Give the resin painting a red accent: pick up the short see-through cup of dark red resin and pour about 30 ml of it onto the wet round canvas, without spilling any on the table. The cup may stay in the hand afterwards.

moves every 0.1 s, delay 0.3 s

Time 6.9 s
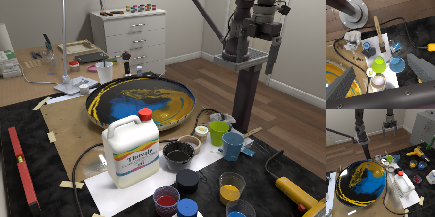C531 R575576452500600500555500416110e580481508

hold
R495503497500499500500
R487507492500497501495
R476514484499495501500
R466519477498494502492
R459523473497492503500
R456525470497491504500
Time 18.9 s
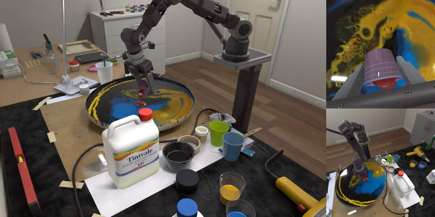C531 R480621503521595524575500433066e510524517

hold
hold
hold
hold
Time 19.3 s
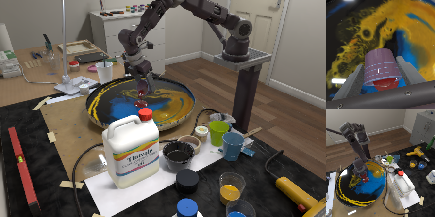C531 R480621503524593527575500433066e509526515

hold
hold
hold
R500500500501500500500
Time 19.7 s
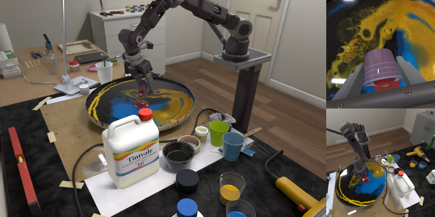C531 R480621503524593527575500433066e509526515

hold
R500500500501500499500
R500499500
R500499500501500499500
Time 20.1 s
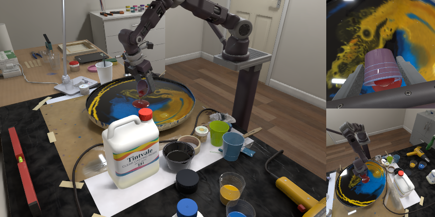C531 R480621503524593527575501433066e509527515

hold
R500500500501500499500
hold
R500500500499500501500
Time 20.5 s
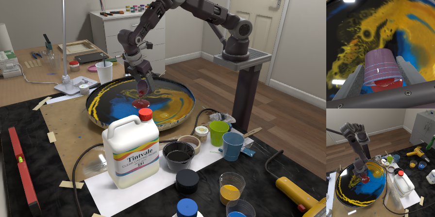C531 R480620503525593528575500433066e509527515

R500501500496500504500e502488512
R500501501492500507500
R501500501490500509500
R501498501489500510500
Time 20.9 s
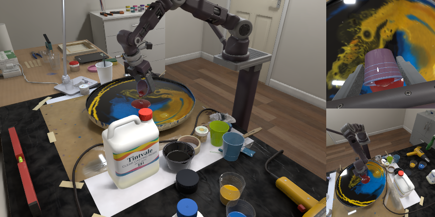C531 R480620503525593528575500433066e509528514

R501497501488499511500
R501497501487500511500
R500496501487500511500
R500496500487500511500
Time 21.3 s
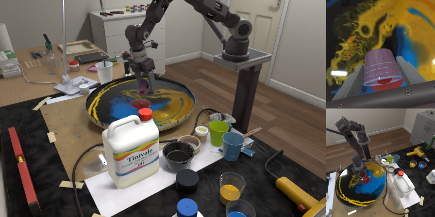C531 R480621503514598517575501434066e512518522

R500496499487500511500
R500496499487500511500
R499496499487500511500
R499496499487500511500
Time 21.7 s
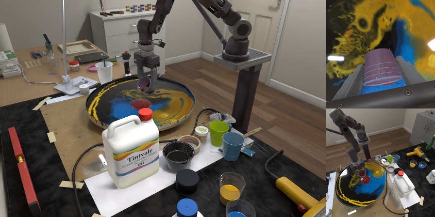C531 R480619504498600499575501434066e518508529

R499495498487500512500
R499494497487500512500
R498494497487500511500
R497494497487500511500
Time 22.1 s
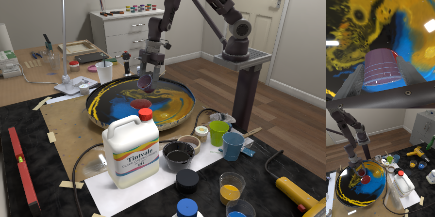C531 R480618504483597481575500434066e524501532

R497495497487500511500
R497494497488500512500
R497494497488500512500
R497494497488500511500
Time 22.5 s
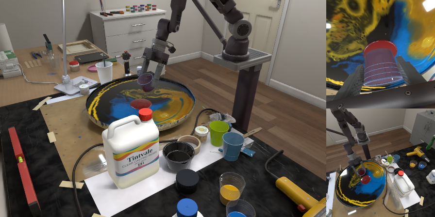C531 R479615502468587464575500433066e526499530

R497494497489500509500
R497495497491499508500
R498496498493500506500
R499498499496500503500
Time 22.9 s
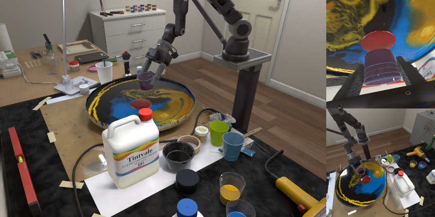C531 R478613501455574450575501433066e523503533

hold
hold
hold
hold
